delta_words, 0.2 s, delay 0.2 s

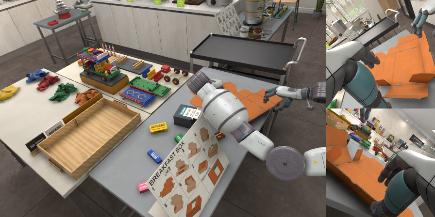R 518 851 975, -31 90 30, -68 -44 59, 51, tips 21 22 153, 30 94 155, 5 94 155. L 196 750 929, 10 98 15, -52 18 -84, 119, tips 21 14 152, 30 -130 154, 6 -130 155. Base. Camera 959, -7 64 77, 99 11 0

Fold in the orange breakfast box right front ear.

R right 38 up 3 away 36 tipnear 4 ccw 29 tipright 7 open 1t500500501i500499500m500499500 L right 1 away 1 tipaway 0 close 1t500499501i499500500m499500500 B500500500
